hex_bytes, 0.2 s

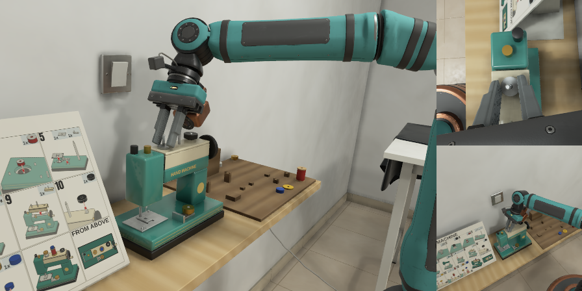R -97 198 731, -20 88 -43, -91 0 42, 23. Base. Camera 405, 2 27 96, 100 -7 0

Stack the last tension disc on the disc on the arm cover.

8057FF7FE800800800A79800800800
